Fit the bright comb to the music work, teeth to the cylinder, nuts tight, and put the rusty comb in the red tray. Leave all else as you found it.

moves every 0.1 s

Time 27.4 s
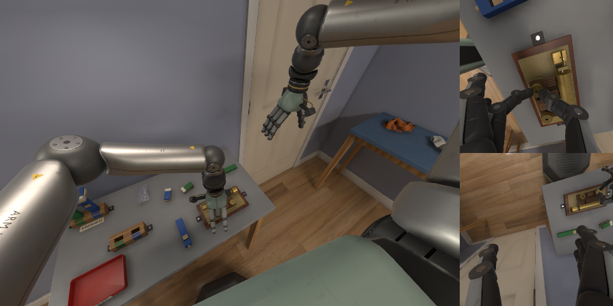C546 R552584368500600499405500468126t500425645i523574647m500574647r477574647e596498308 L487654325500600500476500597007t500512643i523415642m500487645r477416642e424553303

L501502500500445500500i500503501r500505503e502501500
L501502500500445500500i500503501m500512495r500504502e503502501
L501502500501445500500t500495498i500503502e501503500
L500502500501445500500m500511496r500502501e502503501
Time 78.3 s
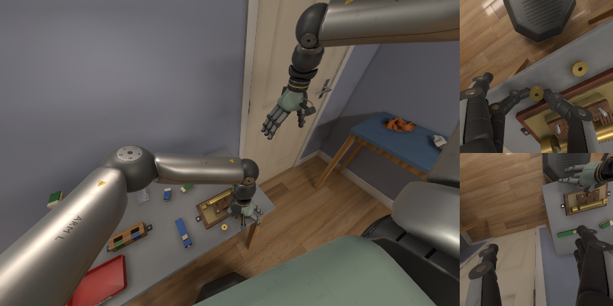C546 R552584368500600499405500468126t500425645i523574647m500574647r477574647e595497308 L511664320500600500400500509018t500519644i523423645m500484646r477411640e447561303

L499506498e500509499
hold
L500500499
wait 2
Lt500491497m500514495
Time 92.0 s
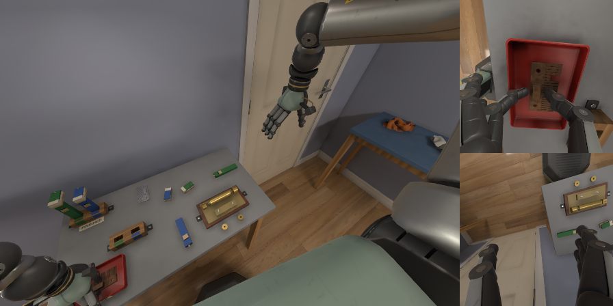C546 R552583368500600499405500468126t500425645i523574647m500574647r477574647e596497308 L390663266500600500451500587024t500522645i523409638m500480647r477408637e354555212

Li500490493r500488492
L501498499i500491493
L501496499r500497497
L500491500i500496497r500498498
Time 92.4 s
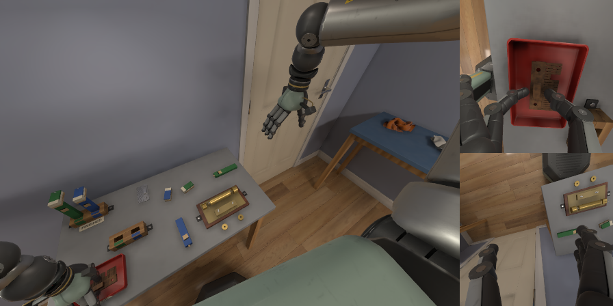C546 R552583368500600499405500468126t500425645i523574647m500574647r477574647e596497308 L390663266500600500451500587024t500522645i523399631m500480646r477400631e354555212

L500483500r500497497
L500471499
L500458501
L501456507
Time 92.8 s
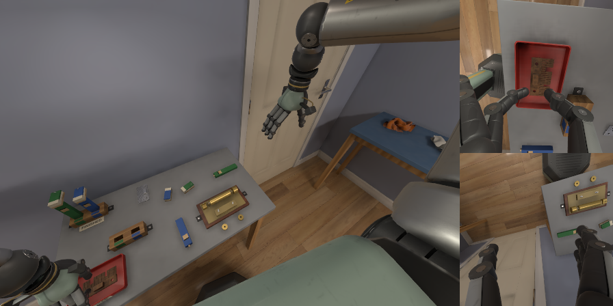C546 R552583368500600499405500468126t500425645i523574647m500574647r477574647e596497308 L390648267500600501451500587024t500522645i523397629m500480646r477400632e355553208

L502464517
L501475525500494500500
L501488526500482500500
L502496529500474500500e500490534
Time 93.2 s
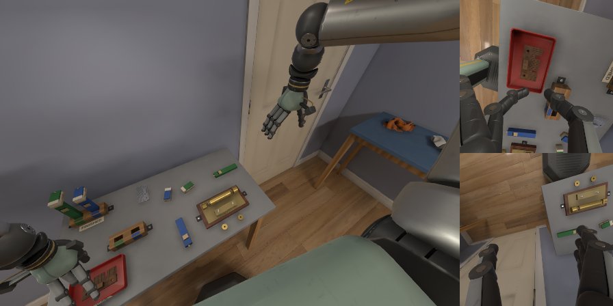C546 R552583368500600499405500468126t500425645i523574647m500574647r477574647e596497308 L390639275500600500441500580024t500522645i523397629m500480646r477400632e354549215

L503499537500473500500e501485543
L502499546500472500500e505486551
L502500554500469501500e508491555
L504500557500468500500e513490556
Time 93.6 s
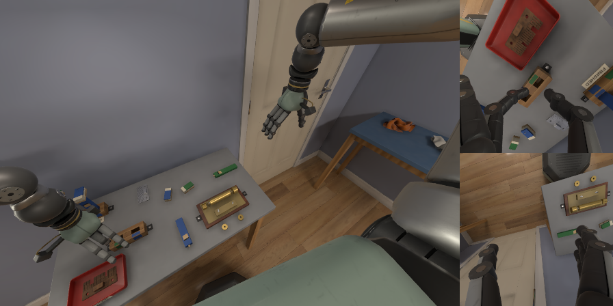C546 R552583368500600499405500468126t500425645i523574647m500574647r477574647e596497308 L392639298500600500409500542024t500522645i523397629m500480646r477400632e356544236

L504499558501468500500e517488554
L502498559501467501500e519493551
L503499557501468500500e523500550
L503500555501469500500e525503547
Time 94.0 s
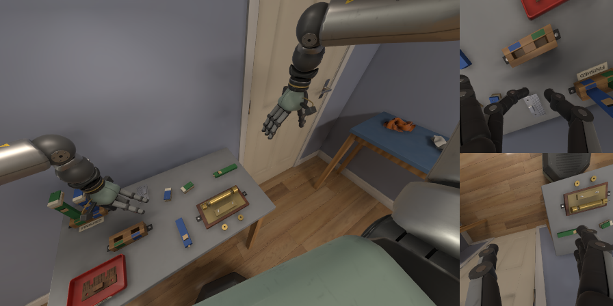C546 R552583368500600499405500468126t500425645i523574647m500574647r477574647e596497308 L394639324501600500400500494024t500522645i523397629m500480646r477400632e365541259

L503500554501469501500e529499546
L502500548500471501500e530500542
L501498537501476500500e525504532
L501500527501479500500e519505522
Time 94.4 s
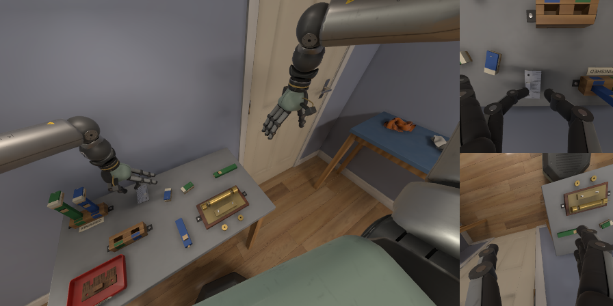C546 R552584368500600499405500468126t500425645i523574647m500574647r477574647e596497307 L394639342500600499409500458024t500522645i523397629m500480646r477400632e377542275

L500502520501480501500
L500507518501484501500
L501517521501492500500
L501524519
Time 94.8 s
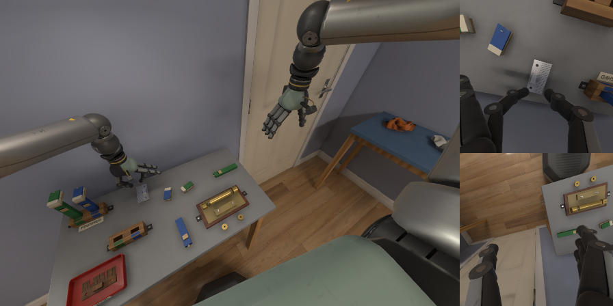C546 R552583368500600499405500468126t500425645i523574647m500574647r477574647e596497307 L395644354500600500421500439024t500522645i523397629m500480646r477400632e385545283

L501524510500500500500
L500518502
L500509499
hold
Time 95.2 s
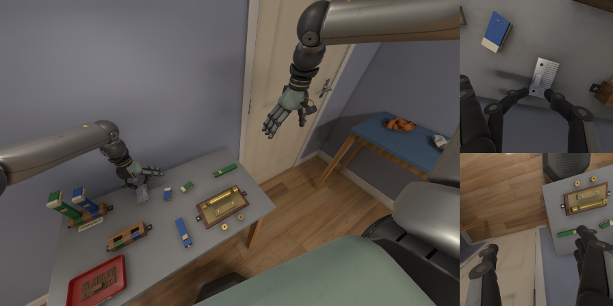C546 R552583368500600499405500468126t500425645i523574647m500574647r477574647e596497307 L395650355500600500421500439024t500522645i523397629m500480646r477400632e389550286

hold
hold
hold
hold
hold
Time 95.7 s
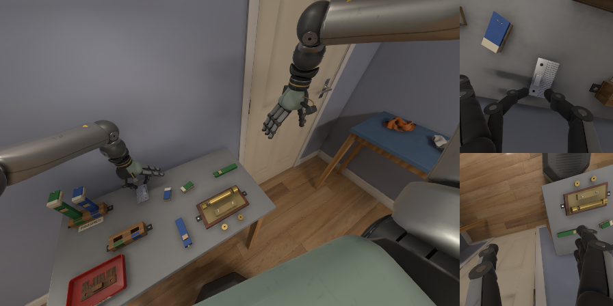C546 R552583368500600499405500468126t500425645i523574647m500574647r477574647e596497307 L395650355500600500421500439024t500522645i523397629m500480646r477400632e389550286

L499499497
hold
hold
hold
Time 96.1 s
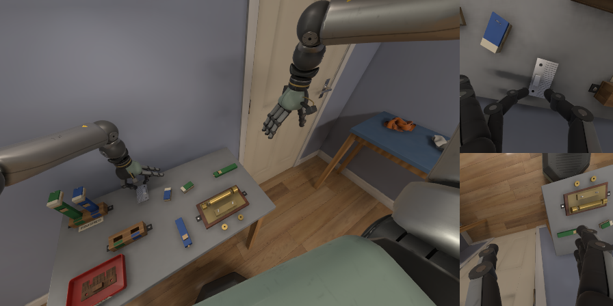C546 R552583368500600499405500468126t500425645i523574647m500574647r477574647e596497307 L395650355500600500421500439024t500522645i523397629m500480646r477400632e388550286

L500507498500499500500t500499500r500497498
L500514497500498500500t500495498i500501501m500507498r500498498
L500521496500498500500t500498500i500501500m500501500r500498498
L500523497501498500500t500496499m500505499r500499499
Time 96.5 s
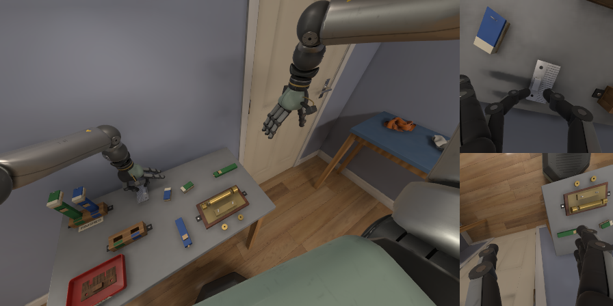C546 R552583368500600499405500468126t500425645i523574647m500574647r477574647e596497307 L395654355500600500422500437020t500520644i523397629m500483646r477399630e389554287

L500520497t500490497i500502502m500513495r500504504
L500513498t500500501i500498498m500499501r500499499e507506505
L500508498t500502501i500497497r500499499e508504506
L500507498t500505502i500496496m500491504e506506505
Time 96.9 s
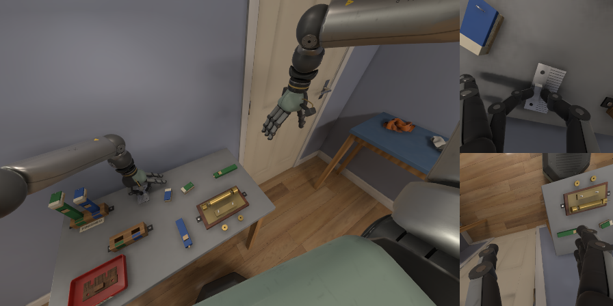C546 R552585368500600499405500468126t500425645i523574647m500574647r477574647e596498308 L395665354500600500423500436013t500517644i523401632m500486645r477399630e390560287

L500506498
L500502499500500500500i500497498
Lt500502501
Lt500503501i500496496m500500499
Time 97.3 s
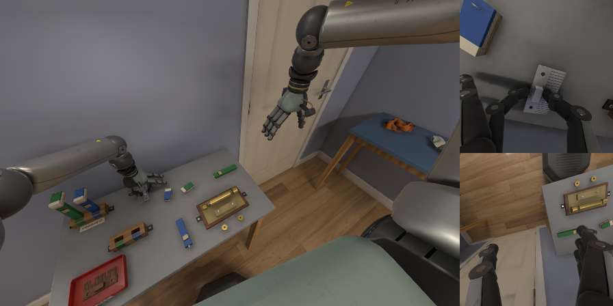C546 R552585368500600499405500468126t500425645i523574647m500574647r477574647e596498308 L395665355500600500423500436019t500518644i523400632m500482647r477397629e391560288

hold
Li500498498
Lt500503501
L499501498
L499500498t500503501
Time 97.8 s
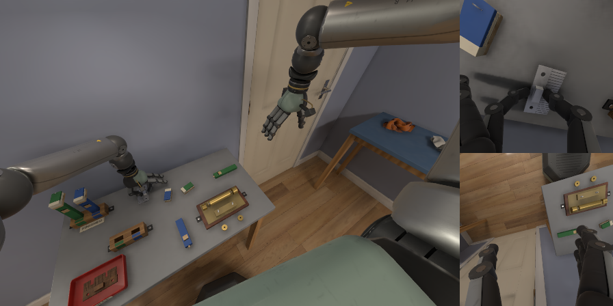C546 R552585368500600499405500468126t500425645i523574647m500574647r477574647e596498308 L395665355500600500423500436019t500519644i523397629m500482646r477397629e391560288

Lt500503501
hold
Lt500503501
Lm500500501
hold
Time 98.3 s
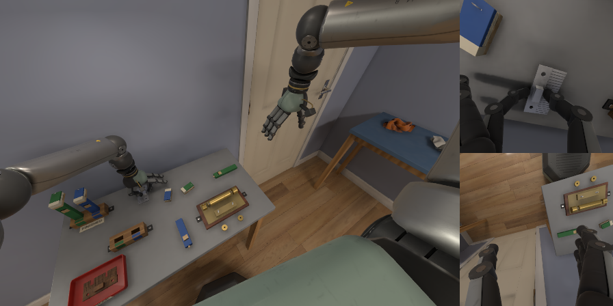C546 R552585368500600499405500468126t500425645i523574647m500574647r477574647e596498308 L395665354500600500423500436020t500520645i523397629m500482646r477397629e391560288

Lt500503501
Lt500500501m500502500
Lt500496501m500505500
Lt500495500m500506500
Lt500495500m500506500
